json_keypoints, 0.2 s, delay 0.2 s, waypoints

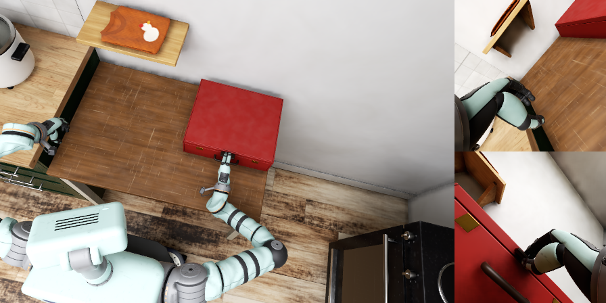R 579 -248 905, 93 2 -38, 38 1 93, 4, tips 13 35 103, 17 51 106, 4 51 106. L 438 322 1043, 0 0 -100, -100 0 0, 32, tips 13 -17 104, 18 -62 105, 3 -61 105. Base. Camera 110 -221 2036, 40 -2 -92, 23 -96 12
{"right": {"points": [467.9, -250.5, 949.8, 574.6, -248.2, 893.7, 583.5, -247.9, 915.7], "thumb": [12.8, 34.5, 102.9], "index": [17.1, 50.6, 105.7], "middle": [3.7, 51.2, 105.8]}, "left": {"points": [438.0, 321.8, 1162.8, 412.3, 322.1, 1042.8, 464.1, 322.3, 1042.8], "thumb": [12.9, -17.1, 104.5], "index": [17.8, -61.5, 105.0], "middle": [3.5, -61.4, 105.0]}, "base": [0.0, 0.0, 0.000]}

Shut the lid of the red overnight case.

{"right": {"points": [467.9, -250.8, 951.2, 574.9, -248.4, 896.0, 582.8, -248.1, 915.2], "thumb": [14.9, 43.2, 99.8], "index": [17.6, 42.6, 102.8], "middle": [3.5, 46.6, 103.7]}, "left": {"points": [438.5, 323.2, 1162.5, 413.3, 322.1, 1042.4, 465.2, 322.1, 1042.7], "thumb": [13.1, -16.8, 104.5], "index": [17.7, -61.6, 105.0]}, "base": [-0.2, 0.0, 0.000]}
